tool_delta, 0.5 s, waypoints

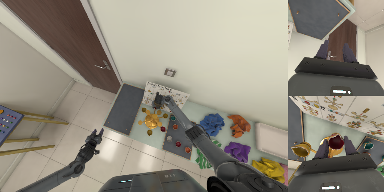R 121 931 248, 0 100 0, 99 0 14, 49. L -370 839 20, -7 74 67, -100 0 -10, 47. Base. Head -6 69. Camera 1079, 0 93 36, 100 0 0

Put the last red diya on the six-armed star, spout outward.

R500500497500500499513 L500500500 B500500500 E501500
